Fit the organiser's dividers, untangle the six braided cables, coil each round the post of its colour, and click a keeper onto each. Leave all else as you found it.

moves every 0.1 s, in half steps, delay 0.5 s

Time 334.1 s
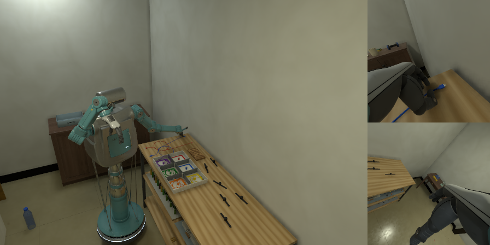C527 R409691568500600500573500431096t515488623i521606624m504606625e347700585 L509848842540588524546503411005t518467606i518439608m506456574e436787780

L500510500
L500512500
L500510500
L500500500
hold
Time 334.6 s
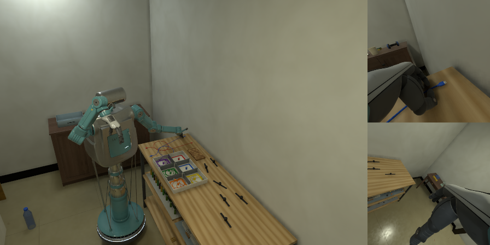C527 R409691568500600500573500431096t515488623i521606624m504606625e347700585 L508851842540588524547503412005t518467606i518439608m506456574e437787779

hold
hold
hold
hold
Lt499496501i500505500
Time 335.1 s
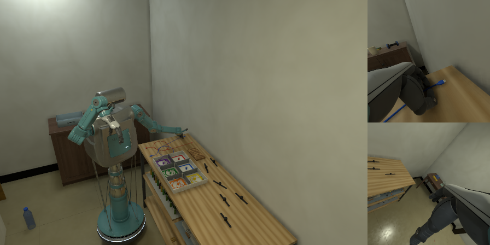C527 R409691568500600500573500431096t515488623i521606624m504606625e347700585 L508852842541588524546503412004t518467606i518439608m506456574e438787779

Lt500495500
Lt500496500i501506499
Li501506500
L500500500i501505500
Lt500499500i501505499
Lt500498500i501505498
